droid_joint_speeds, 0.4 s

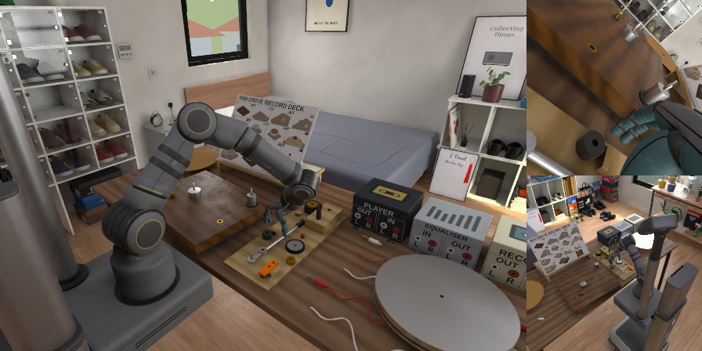R joints -4 40 -40 101 61 78 -140, 441 -84 845, 0 1 -100, 22 98 1, 72, tips 13 -3 104, 18 81 105, 3 82 105. Torso joints 498. Base. Camera -183 -587 1417, 67 59 -44, 65 -76 -2

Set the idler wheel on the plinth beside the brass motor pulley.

[0.31, 0.28, 0.07, -0.34, 0.04, 0.09, -0.05, 0.11, 0.000, 0.000, 0.000, 0.000, 0.000, 0.000, 0.000, 0.000, 0.000, 0.000, 0.000, 0.000, 0.000]
